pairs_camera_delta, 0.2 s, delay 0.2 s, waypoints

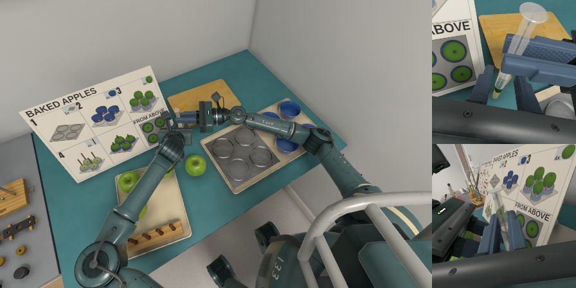R -132 -93 752, -100 4 -5, -6 -86 51, 12. L -134 -64 792, -1 -41 91, 100 0 1, 32. Base. Camera 774, 2 -51 -86

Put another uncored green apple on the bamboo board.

R: position x=+0 y=-8 z=-14 rotation rx=+0.1 ry=+0.0 rz=+0.0 grip=-12 | L: position x=+1 y=+0 z=-1 grip=+1 | base forward=+0 left=+0 turn_left=+0.0
